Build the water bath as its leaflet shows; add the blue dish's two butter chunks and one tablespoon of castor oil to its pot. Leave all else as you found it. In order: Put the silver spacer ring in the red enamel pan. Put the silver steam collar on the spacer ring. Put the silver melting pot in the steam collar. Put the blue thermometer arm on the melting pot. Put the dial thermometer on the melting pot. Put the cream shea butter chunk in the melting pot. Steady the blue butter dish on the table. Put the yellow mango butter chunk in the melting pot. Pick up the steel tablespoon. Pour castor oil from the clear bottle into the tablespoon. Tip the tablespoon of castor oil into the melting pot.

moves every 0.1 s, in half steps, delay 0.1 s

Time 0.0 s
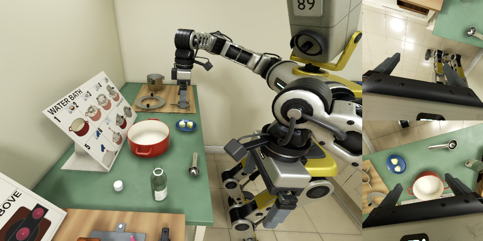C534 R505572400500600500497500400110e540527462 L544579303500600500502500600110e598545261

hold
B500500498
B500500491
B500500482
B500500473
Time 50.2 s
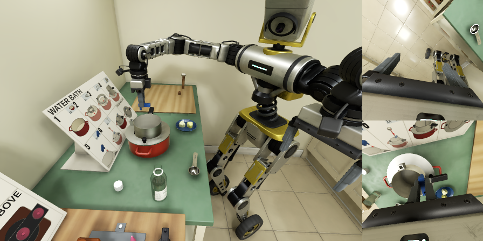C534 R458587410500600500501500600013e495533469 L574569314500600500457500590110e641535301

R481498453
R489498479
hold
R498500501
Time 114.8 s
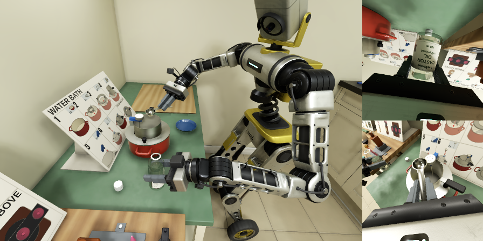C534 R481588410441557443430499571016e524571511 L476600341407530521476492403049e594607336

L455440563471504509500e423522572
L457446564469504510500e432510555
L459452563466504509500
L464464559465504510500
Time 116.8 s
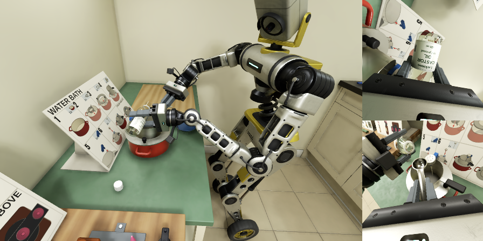C534 R481588410441557443430500571016e524571511 L458583380400509503490405471049e574610356

hold
hold
hold
hold
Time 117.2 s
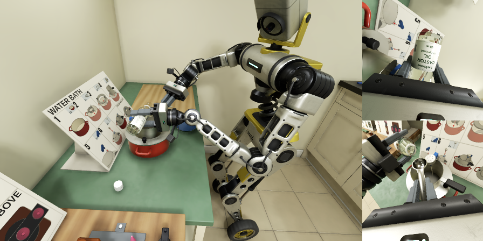C534 R481588410441557443430500571016e524571511 L458583381400508503492404474049e574610357

hold
hold
hold
L503500501492500502500
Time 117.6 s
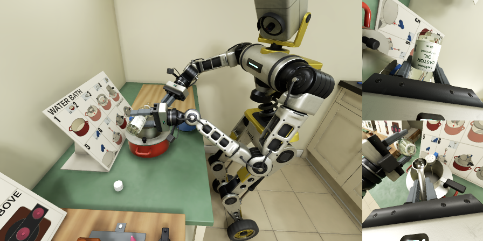C534 R481588410441557443430500571016e524571511 L458583381400508503492404474049e574610357

L504498503486500503500
L503494501484500504500
L500490500487498505500
L500490500490500503500
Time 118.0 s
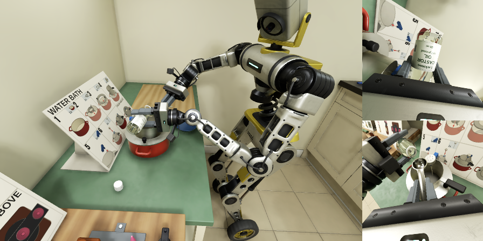C534 R481588410441557443430500571016e524571511 L459582381400506502494402483049e574610356

L500494500492500502500
L501496497
hold
hold
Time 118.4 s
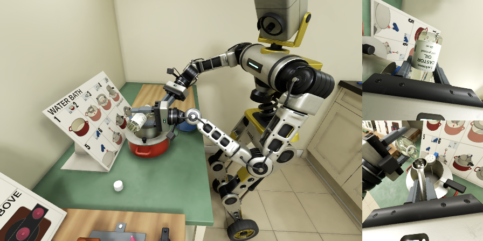C534 R481588410441557443430500571016e524571511 L459581381400504501496401487049e574610355

hold
hold
hold
hold
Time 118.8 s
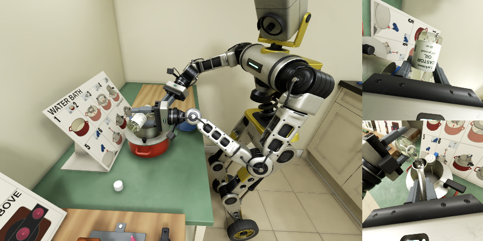C534 R481588410441557443430500571016e524571511 L459581381400504501496401487049e574610355

hold
hold
hold
hold
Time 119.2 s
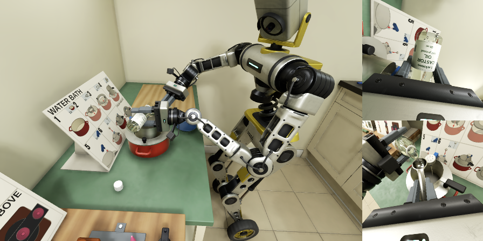C534 R481588410441557443430500571016e524571511 L459581381400504501495401487049e574610355

hold
hold
hold
hold
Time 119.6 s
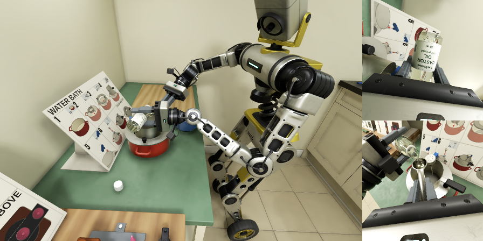C534 R481588410441557443430500571016e524571511 L459581381400504501495401487049e574610355

hold
hold
hold
L500498500496500502500
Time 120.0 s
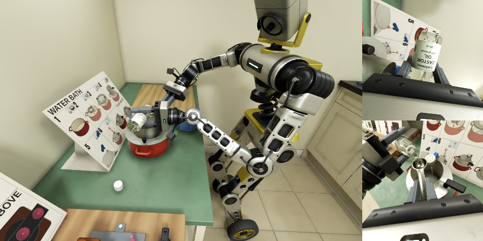C534 R481588410441557443430500571016e524571511 L459581381400504501495401487049e574610355

L500496500
L500498500496500502500
L500498500498500501500
hold
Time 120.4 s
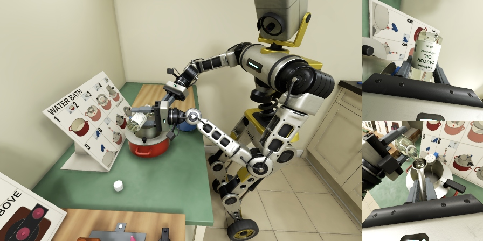C534 R481588410441557443430500571016e524571511 L459580381400503501497401490049e574610355

hold
hold
hold
hold
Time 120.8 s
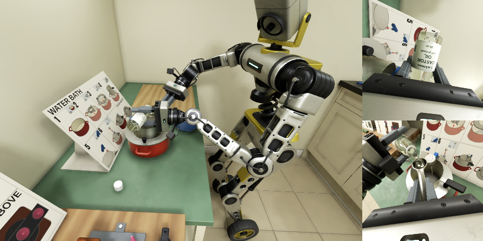C534 R481588410441557443430500571016e524571511 L459580381400503501497401489049e574610355

hold
hold
hold
hold
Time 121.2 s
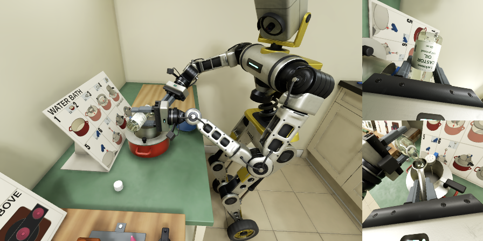C534 R481588410441557443430500571016e524571511 L459580381400503501497401489049e574610355

hold
hold
hold
hold
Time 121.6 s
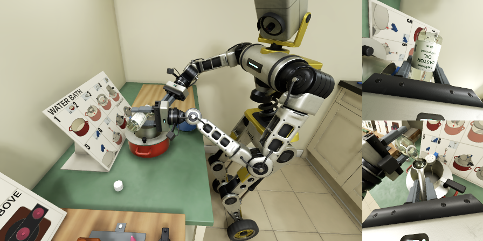C534 R481588410441557443430500571016e524571511 L459580381400503501497401489049e574610355

hold
hold
hold
hold
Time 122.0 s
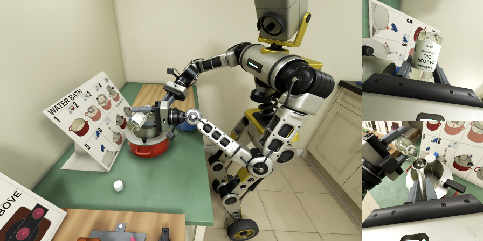C534 R481588410441557443430500571016e524571511 L459580381400503501497401489049e574610355

hold
hold
hold
hold
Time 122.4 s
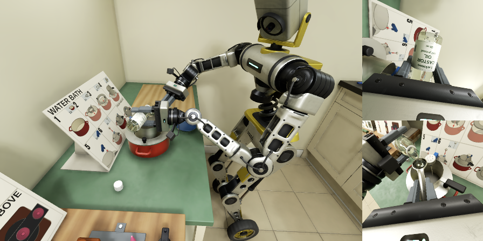C534 R481588410441557443430500571016e524571511 L459580381400503501497401489049e574610355

hold
hold
hold
hold
